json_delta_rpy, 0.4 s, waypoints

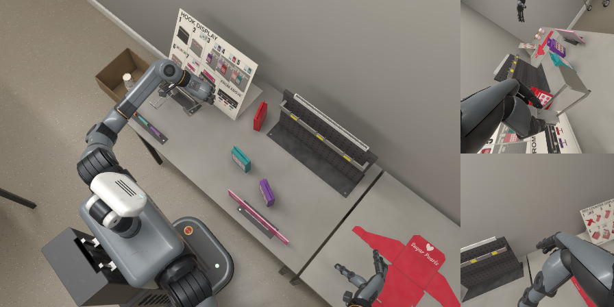R 480 -472 360, 32 71 -63, 91 -42 -2, 96, tips 17 -13 122, 29 106 123, 6 107 125, -18 107 121. L 544 323 178, 38 -6 -92, -26 95 -16, 8, tips 16 -28 123, 25 -60 125, 6 -45 63, -14 -42 57. Base. Camera 176 -340 1584, 19 29 -94, 76 -65 -5

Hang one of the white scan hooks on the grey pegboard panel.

{"right": {"position": {"x": -0.1, "y": -0.2, "z": 0.0}, "thumb": {"thumb_x": 0.0, "thumb_y": 0.1, "thumb_z": 0.0}}, "left": {"position": {"x": 51.1, "y": -138.1, "z": 44.4}, "rotation": {"roll": 0.9, "pitch": 5.9, "yaw": -0.6}, "grip": 0.00, "thumb": {"thumb_x": 4.0, "thumb_y": -13.0, "thumb_z": -3.0}, "index": {"index_x": -1.0, "index_y": 13.0, "index_z": -5.0}, "middle": {"middle_x": 0.0, "middle_y": 0.0, "middle_z": -0.2}, "ring": {"ring_x": 0.1, "ring_y": -0.1, "ring_z": -0.1}}}
